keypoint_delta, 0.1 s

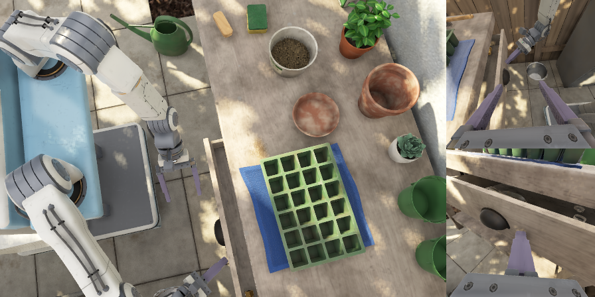R -5 1186 -92, 69 44 58, 65 0 -76, 0. L -120 1012 109, 15 69 -70, -98 0 -21, 80. Camera 1232, 0 97 24, 100 0 0

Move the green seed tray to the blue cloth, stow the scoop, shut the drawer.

R554507512501488507507488500 L501500500499500500499501500
